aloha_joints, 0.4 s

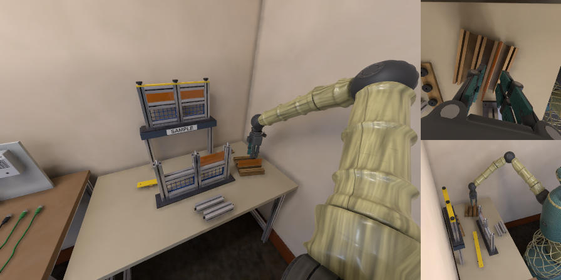R joints 155 52 -9 94 129 55 -70, 640 -682 129, 0 1 -100, -92 39 0, 32. Torso joints 554. Base. Head -31 30. Camera 128 -48 678, 74 -44 -50, -51 -86 0
[2.701, 0.915, -0.158, 1.649, 2.249, 0.959, -1.216, 0.29, 0.554, 0.000, 0.000, 0.000, -0.540, 0.523]

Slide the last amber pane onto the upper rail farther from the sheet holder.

[2.702, 0.921, -0.169, 1.645, 2.240, 0.957, -1.216, 0.25, 0.554, 0.000, 0.000, 0.000, -0.539, 0.524]
